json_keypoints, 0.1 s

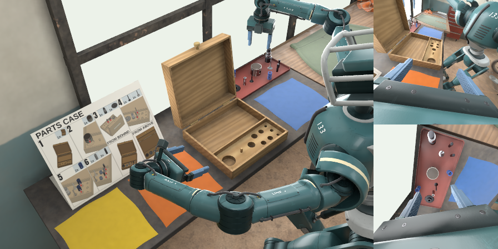R 482 -484 980, -1 0 -100, -100 -4 1, 74. L 469 245 981, -38 -85 -37, -91 41 0, 110. Base. Camera 99 956 1907, 34 -63 -69, -90 -43 -5
{"right": {"points": [483.0, -484.3, 1100.5, 529.1, -482.7, 980.2, 435.5, -486.0, 980.7]}, "left": {"points": [514.7, 347.2, 1025.7, 410.1, 271.8, 980.9, 528.8, 219.0, 981.1]}, "base": [0.0, 0.0, 0.000]}

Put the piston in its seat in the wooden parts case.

{"right": {"points": [484.1, -486.1, 1088.4, 530.2, -484.5, 968.2, 436.7, -487.8, 968.7]}, "left": {"points": [514.7, 347.0, 1025.8, 410.0, 271.8, 981.0, 528.8, 218.8, 981.2]}, "base": [-0.1, -0.1, 0.000]}
